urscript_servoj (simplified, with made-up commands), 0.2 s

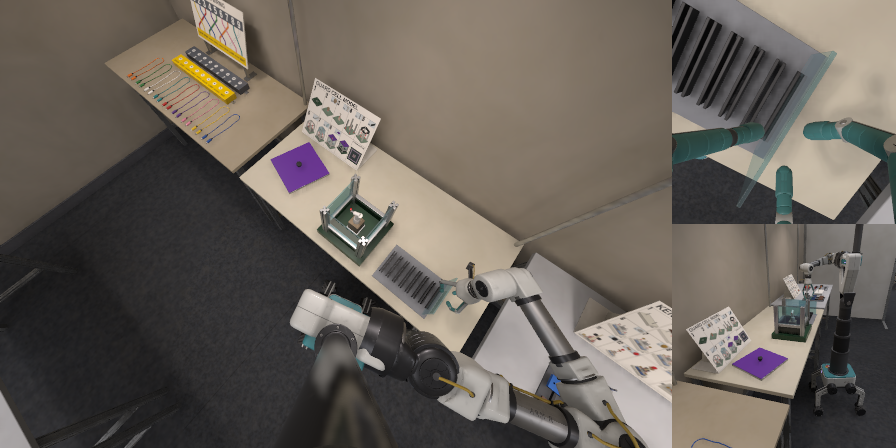R joints 105 95 -118 132 -100 82 -36, 274 -353 1013, -1 0 -100, -29 -96 0, 40, tips 0 -26 199, 23 13 199, -23 13 200. Torso joints 492. Base. Head 24 69. Camera 24 11 1992, 33 15 -93, 40 -92 -1
servoj([1.8313, 1.6547, -2.0585, 2.2971, -1.7428, 1.4246, -0.6203])
rq_move(197)
set_thumb([0.000, -0.026, 0.199])
set_index([0.023, 0.013, 0.199])
set_middle([-0.023, 0.013, 0.200])
set_torso([0.492])
set_base([0.000, 0.000, 0.0000])
set_head([0.4151, 1.1997])

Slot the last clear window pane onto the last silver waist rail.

servoj([1.7840, 1.6331, -2.0963, 2.2761, -1.7913, 1.3509, -0.6092])
rq_move(208)
set_thumb([0.000, -0.022, 0.199])
set_index([0.019, 0.011, 0.199])
set_middle([-0.018, 0.010, 0.200])
set_base([0.000, 0.000, 0.0001])
